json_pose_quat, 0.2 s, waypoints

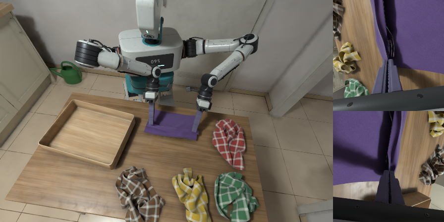R 397 -77 48, 59 -17 -79, 72 -32 62, 2. L 490 132 46, 52 -33 -79, -72 32 -61, 2. Base. Camera 870 -169 800, -56 20 -80, 26 96 6
{"right": {"position": [0.397, -0.077, 0.048], "rotation": [0.252, 0.785, 0.525, 0.210], "gripper": 0.002}, "left": {"position": [0.490, 0.132, 0.046], "rotation": [0.142, -0.502, 0.800, -0.295], "gripper": 0.002}, "base": [0.000, 0.000, 0.000]}

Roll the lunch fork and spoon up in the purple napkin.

{"right": {"position": [0.392, -0.075, 0.042], "rotation": [0.272, 0.778, 0.521, 0.223], "gripper": 0.000}, "left": {"position": [0.485, 0.134, 0.040], "rotation": [0.155, -0.497, 0.794, -0.315], "gripper": 0.000}}
